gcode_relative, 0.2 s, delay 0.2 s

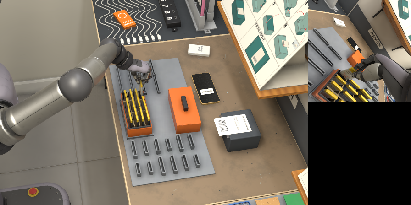R 540 101 133, 4 -5 -100, 100 -2 4, 2, tips 13 31 105, 20 45 106, 5 46 106, -9 34 48. Base. Camera 309 -1100 1433, 15 64 -76, 98 -20 3

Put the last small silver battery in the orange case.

G91 G1 X0.3 Y-0.1 Z-12.4 A0.0 B0.0 C0.0 S0.0
